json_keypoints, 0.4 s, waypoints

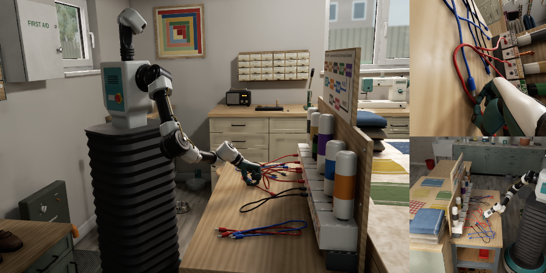R 285 -511 0, -13 -48 -87, 97 -26 0, 0, tips 17 36 107, 19 51 108, 7 44 65, -9 41 58, -21 40 53. Base. Camera -1002 -1350 593, 73 65 -22, 66 -75 -4
{"arm": {"points": [300.5, -453.1, 104.2, 275.2, -508.6, 0.4, 294.6, -513.7, 0.3], "thumb": [17.2, 36.0, 106.5], "index": [19.2, 50.8, 108.0], "middle": [6.8, 43.9, 64.8], "ring": [-9.5, 40.8, 57.9], "little": [-21.3, 40.2, 52.8]}, "base": [0.0, 0.0, 0.000]}

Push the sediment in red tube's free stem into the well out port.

{"arm": {"points": [295.8, -438.8, 110.3, 264.4, -491.0, 6.4, 283.4, -498.3, 6.3], "thumb": [21.4, 63.2, 86.1], "index": [25.9, 25.9, 84.6], "middle": [6.8, 44.9, 62.8], "ring": [-10.0, 41.7, 56.7], "little": [-21.2, 41.0, 51.2]}, "base": [0.0, 0.0, 0.001]}
